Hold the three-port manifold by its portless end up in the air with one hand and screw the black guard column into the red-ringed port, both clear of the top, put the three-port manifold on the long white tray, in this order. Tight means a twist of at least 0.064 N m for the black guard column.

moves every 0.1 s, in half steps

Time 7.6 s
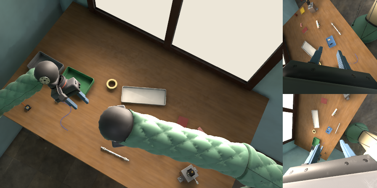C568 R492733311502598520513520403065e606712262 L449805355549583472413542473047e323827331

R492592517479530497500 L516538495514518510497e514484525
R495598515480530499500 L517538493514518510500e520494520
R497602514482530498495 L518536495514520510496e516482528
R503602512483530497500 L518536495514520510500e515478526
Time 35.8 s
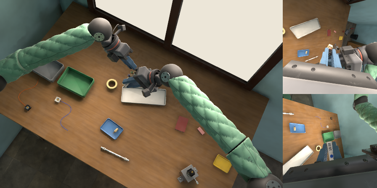C568 R494788373422562511443423529017e607747262 L502779387557576470555437445010e358784371

L496496498537552480507
hold
L496496498
L496498498494494502500
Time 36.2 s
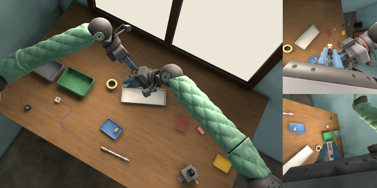C568 R494788374422562511443423529017e607747262 L502779387557577470535444425017e358784371

L496498498473464513500e506498501
L497498499450434526500
L497496499438418533500
L499498498436416534500
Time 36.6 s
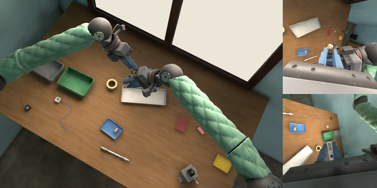C568 R494788374422562511443423529017e607747262 L502779387557576470567435464017e358784371

L498496497435412535500
L496496498435414535500e506496501
L496496498436414534500
L497496499436412534500
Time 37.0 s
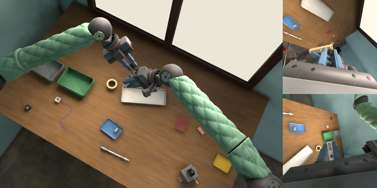C568 R494788374422562511443423529017e607747262 L502779387557576470580457543017e358783371

L497498499435414533500
L497496499434414534500
L497496499436416534500e507496503
L498496497435414535500
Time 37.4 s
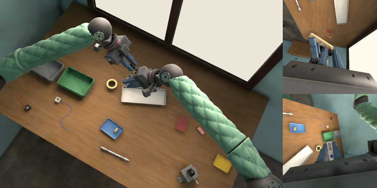C568 R494788374422562511443423529017e607747262 L502779387557576470539507592017e357782371

L496496498436414534500
L496496498435414535500
L497496499435412535500
L497498499436414534500e506496501
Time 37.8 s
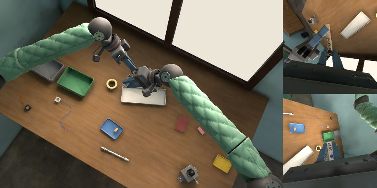C568 R494788373422562511443423529017e607747262 L502779387557576470472553580017e357782372

L497496499435414533500
L496496498435414533500
L496498498435414535500
L496498498436414534500
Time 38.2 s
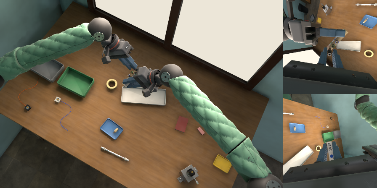C568 R494788373422562511443423529017e607747262 L502779387557576470424563516017e357781372

L499496498436414534500e507494503
L499496498435414533500
L497496499435414533500
L496498498436414534500
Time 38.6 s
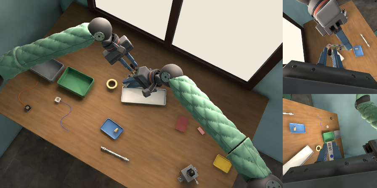C568 R494788373422562511443423529017e607747262 L502779387557576470426532441017e356780372

L496496498436414534500e507494503
L496496498440420532500
L497498499463450520500
L499498498486482507500
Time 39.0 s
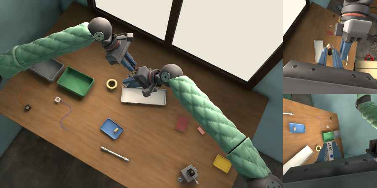C568 R494788373422562511443423529017e607747262 L502779387557576470466489407017e355778373

hold
hold
L496496498502500499482
hold
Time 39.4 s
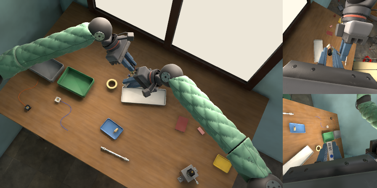C568 R494788374422562511443423529017e607747262 L502779387557576470467488406017e355778373

L496496498500500500500
hold
L499498498503506498500
L498498497526536485500
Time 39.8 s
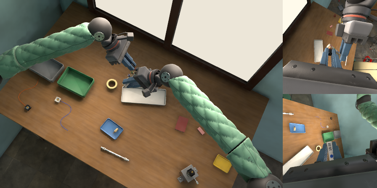C568 R494788373422562511443423529017e607747262 L502779387557576470466489407010e356778373

L496496498551568472500
L496496498562582467500
L496496498562586467500e512504500
L498496497564586466500
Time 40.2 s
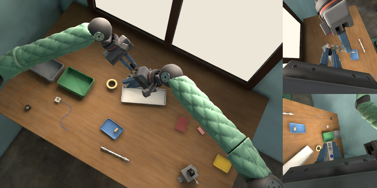C568 R494788373422562511443423529017e607747262 L502779387557576470425534444010e356779372

L498496497562586464500
L498496497564590466500
L496496498564586466500
L496496498562586464500
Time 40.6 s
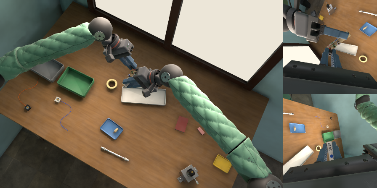C568 R494788373422562511443423529017e607747262 L502779387557576470425563518010e357781372

L495498496564588466500e512504500
L495496496564586466500
L495496496564588466500
L496498498562586467500
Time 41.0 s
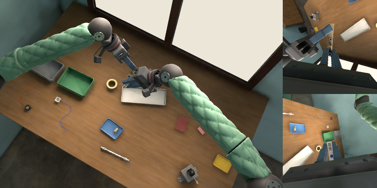C568 R494788373422562511443423529017e607747262 L502779387557576470466555576010e357782372

L496498498564588466500
L496498498564588466500
L496496498564588466500e510500501
L496496498564588466500
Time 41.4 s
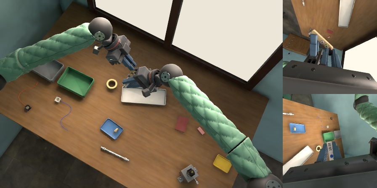C568 R494788373422562511443423530017e607747262 L502779387557577470541506591010e358782371

L496496498564588466500
L496496498564588466500
R499496498500500500500 L496496498565588465500
L496498498564588466500
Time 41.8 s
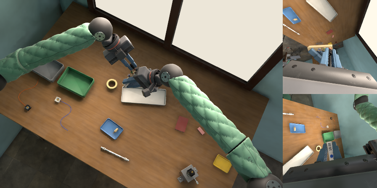C568 R494788373422562511443423530017e607747262 L502779387557577470581456539010e358783371

L494498499564586466500
L496496498564586466500e507502500
L496496498564586466500
L496496498562586467500
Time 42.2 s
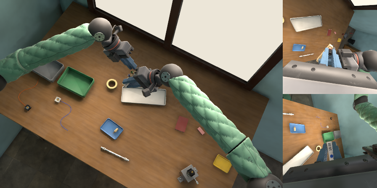C568 R494788373422562511443423530017e607747262 L502779387557577471567436462010e358783371

L496496498559580469510
L496496498537552480507
hold
hold
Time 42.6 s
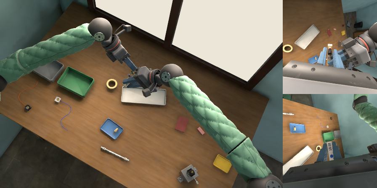C568 R494788373422562511443423530017e607747262 L502779387557577470535445424018e358784371

L497498499494494502500
L497498499473464513500
L496496498451432527500e507496503
L496496498438416533500
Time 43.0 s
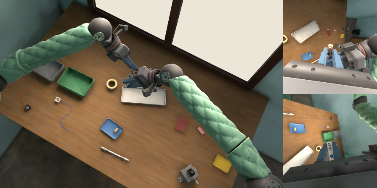C568 R494788373422562511443423530017e607747262 L502779387557577470558437448017e358784371

L497496499436416534500
L497498499436414534500
L498496497436414534500
L498498497436416534500e507494503
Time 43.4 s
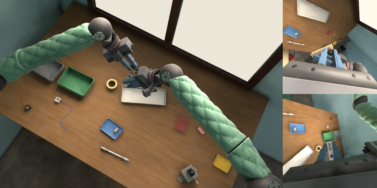C568 R494788373422562511443423530017e607747262 L502779387557577470582448524017e358784371

L497498499435414535500
L496496501436414534500
L496496498438414533500
L498496497436414534500
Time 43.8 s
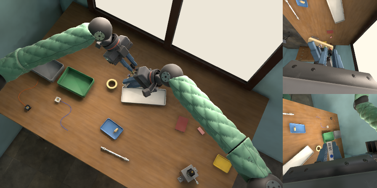C568 R494788373422562511443423530017e607747262 L502779387557577469560487579017e358782371

L498496497435414535500
L497496499435414535500
L497496499436414534500e506496501
L496496498436414534500
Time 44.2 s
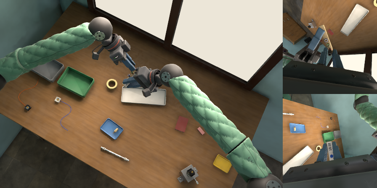C568 R494788373422562511443423530017e607747262 L502779387557576469489544589017e358782372

L496496498436414534500
L497498499436414534500
L497496499435412535500
L497496499435412535500e507496503
